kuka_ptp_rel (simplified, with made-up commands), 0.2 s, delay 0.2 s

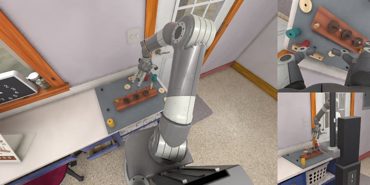R joints 29 37 27 99 -35 59 -137, 614 -72 971, -3 3 -100, -60 80 4, 48, tips 0 -38 162, 30 123 158, 0 34 163, -30 122 159. Torso joints 804. Base. Head -15 56. Camera 10 138 1661, 55 -14 -83, -25 -97 0

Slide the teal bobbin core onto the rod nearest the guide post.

PTP_REL {A1 0.78, A2 4.71, A3 -1.87, A4 -6.54, A5 -0.16, A6 1.39, A7 -0.15}
GRIP(50.1)
